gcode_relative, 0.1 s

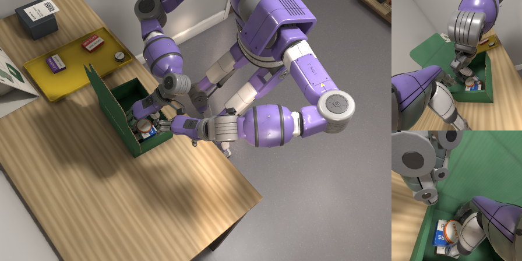R 494 165 60, 0 0 -100, 98 -20 0, 60, tips 15 9 124, 22 85 126, 4 84 125, -13 81 121. L 430 291 153, 11 -13 -99, -65 74 -17, 96, tips 15 13 123, 21 -102 125, 4 -107 125, -13 -107 122. Base. Camera 758 765 1201, -32 -39 -87, -88 45 13

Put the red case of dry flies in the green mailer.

T1 G91 G1 X0.0 Y0.0 Z0.0 A0.0 B0.0 C0.0 S63.3
